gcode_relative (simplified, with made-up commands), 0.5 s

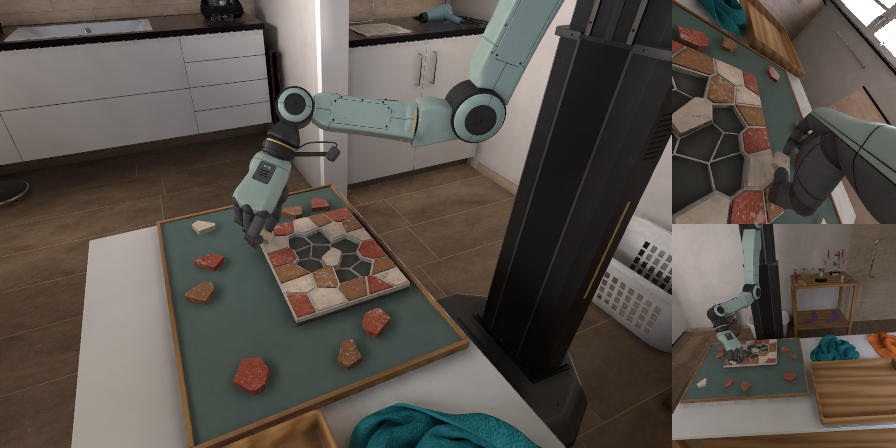R 609 -91 56, 16 -14 -98, 68 73 1, 13, tips 23 33 129, 24 77 131, 8 54 75, -14 52 67. Base. Camera 713 590 554, -30 -77 -57, -93 37 -1

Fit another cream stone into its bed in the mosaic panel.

G91 G1 X-37.6 Y22.9 Z0.3 A0.0 B-0.1 C-29.9 S0.0
